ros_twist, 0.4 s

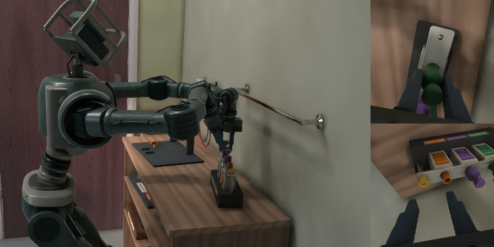R 508 -146 246, 43 8 -90, 8 99 12, 40. L 596 14 171, 1 1 -100, 98 -21 1, 27. Base. Camera -46 -1569 689, 28 93 -24, 96 -27 5

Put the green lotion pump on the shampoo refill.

right_twist: {linear: {x: 0.000, y: 0.000, z: 0.000}, angular: {x: 0.00, y: 0.00, z: 0.00}}
right_gripper: {position: 0.040}
left_twist: {linear: {x: -0.002, y: 0.003, z: -0.013}, angular: {x: -0.01, y: 0.02, z: -0.02}}
left_gripper: {position: 0.023}
cmd_vel: {linear: {x: 0.000, y: 0.000}, angular: {z: 0.000}}
